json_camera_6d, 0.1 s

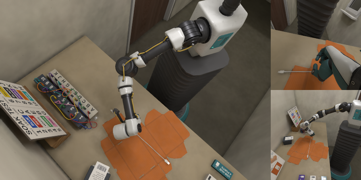R -33 176 1153, -26 13 96, 88 -37 29, 3, tips 17 33 106, 18 60 108, 6 43 74, -10 40 66, -21 39 59. Base. Camera 2041, 11 -40 -91
{"arm": {"position": [-0.033, 0.176, 1.153], "rotation": [-0.396, -0.918, 0.019, 0.880, -0.374, 0.295], "gripper": 0.003, "thumb": [0.017, 0.033, 0.106], "index": [0.018, 0.060, 0.108], "middle": [0.006, 0.043, 0.074], "ring": [-0.010, 0.040, 0.066], "little": [-0.021, 0.039, 0.059]}, "base": [0.000, 0.000, 0.000]}

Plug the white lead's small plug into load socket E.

{"arm": {"position": [-0.083, 0.152, 1.179], "rotation": [-0.545, -0.838, -0.040, 0.777, -0.522, 0.352], "gripper": 0.003, "thumb": [0.017, 0.033, 0.106], "index": [0.018, 0.060, 0.108], "middle": [0.006, 0.044, 0.074], "ring": [-0.010, 0.040, 0.066], "little": [-0.021, 0.039, 0.059]}, "base": [0.000, 0.000, 0.000]}
